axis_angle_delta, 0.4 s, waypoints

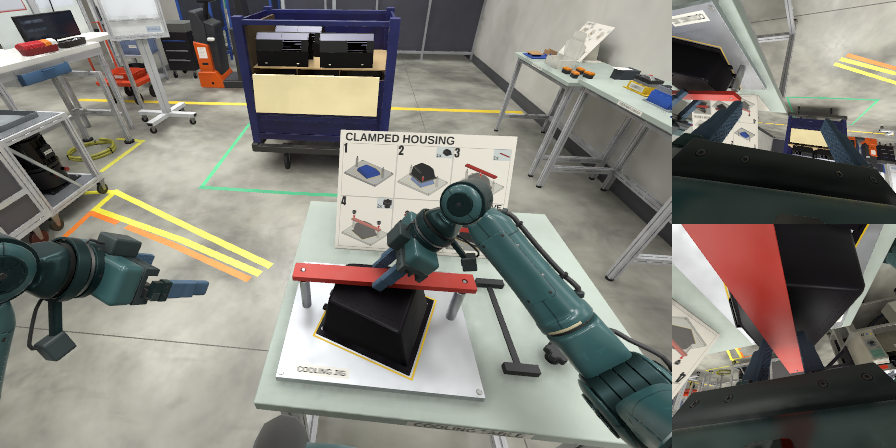R 475 -151 129, 14 51 -85, -97 25 -1, 36. L 460 191 209, 55 -40 -74, 59 81 0, 110. Base. Head -9 40. Camera 114 -13 564, 76 -12 -64, -15 -99 0

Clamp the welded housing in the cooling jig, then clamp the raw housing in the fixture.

right position: 0.0 0.0 -0.6; rotation: 0.82 -0.17 -0.55 0.1; gripper: 2.4
left position: 0.0 0.0 0.0; rotation: 0.40 -0.53 0.75 0.6
base: 0.0 0.0 0.0
